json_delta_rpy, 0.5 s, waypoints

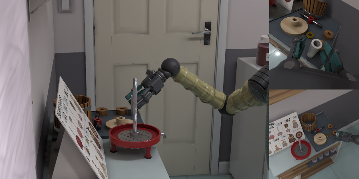R 510 -571 73, 82 6 -57, 8 -100 1, 56. Camera 1325 1150 685, -41 -87 -28, -90 43 1

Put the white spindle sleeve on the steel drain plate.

{"arm": {"position": {"x": 2.9, "y": 0.2, "z": -10.4}, "grip": 0.15}}
